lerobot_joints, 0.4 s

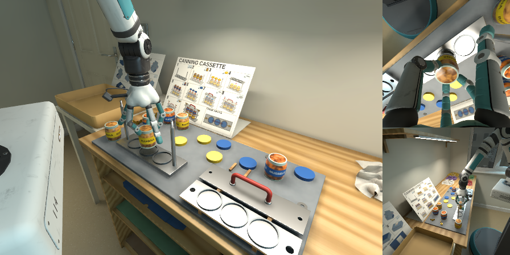R joints -46 28 120 0 32 23, 373 321 940, 0 0 -100, 93 38 0, 46, tips 0 -30 147, 97 -32 142, 19 26 147, -19 25 147, -98 -32 141. Torso joints 753. Base. Camera 227 -247 1252, 43 76 -48, 87 -49 -1
{"j1.pos": -45.6, "j2.pos": 27.6, "j3.pos": 120.4, "j4.pos": 0.0, "j5.pos": 31.9, "j6.pos": 23.4, "grip.pos": 29, "thumb_x.pos": 0.0, "thumb_y.pos": -29.7, "thumb_z.pos": 146.8, "index_x.pos": 97.0, "index_y.pos": -31.7, "index_z.pos": 141.9, "middle_x.pos": 18.7, "middle_y.pos": 25.8, "middle_z.pos": 147.1, "ring_x.pos": -18.7, "ring_y.pos": 24.9, "ring_z.pos": 147.2, "little_x.pos": -98.3, "little_y.pos": -31.9, "little_z.pos": 141.0, "t1.pos": 753.2, "forward.pos": 0.0, "left.pos": 0.0, "turn_left.pos": 0.0}

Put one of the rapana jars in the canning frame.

{"j1.pos": -45.6, "j2.pos": 28.9, "j3.pos": 120.4, "j4.pos": 0.0, "j5.pos": 30.7, "j6.pos": 24.1, "grip.pos": 20, "thumb_x.pos": 0.0, "thumb_y.pos": -23.0, "thumb_z.pos": 144.1, "index_x.pos": 101.4, "index_y.pos": -33.2, "index_z.pos": 138.1, "middle_x.pos": 15.7, "middle_y.pos": 21.3, "middle_z.pos": 145.1, "ring_x.pos": -15.1, "ring_y.pos": 20.5, "ring_z.pos": 145.1, "little_x.pos": -102.6, "little_y.pos": -33.6, "little_z.pos": 137.2, "t1.pos": 753.4, "forward.pos": 0.0, "left.pos": 0.0, "turn_left.pos": 0.0}
